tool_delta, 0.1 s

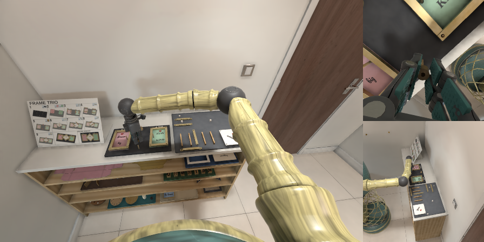R -264 618 561, 1 100 0, 56 -1 -83, 17. Base. Head -9 40. Camera 723, 0 65 76, 100 0 0

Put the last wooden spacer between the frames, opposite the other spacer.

R492500513500500495483 B500500500 E500500
